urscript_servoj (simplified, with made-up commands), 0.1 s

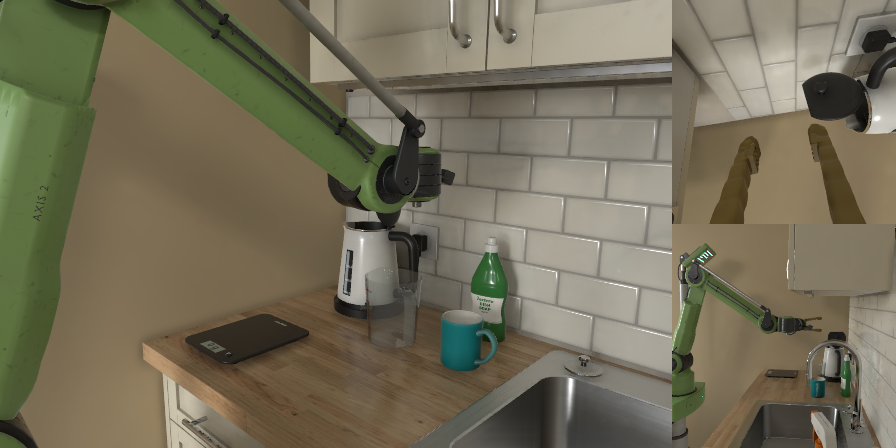R joints 3 17 122 87 53 -2, 851 158 371, 64 76 -5, 1 -7 -100, 52. Torso joints 241. Camera -2 -562 470, 68 71 -19, 72 -70 0
servoj([0.0583, 0.2952, 2.1249, 1.5239, 0.9289, -0.0421])
rq_move(116)
set_torso([0.241])

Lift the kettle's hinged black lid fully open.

halt
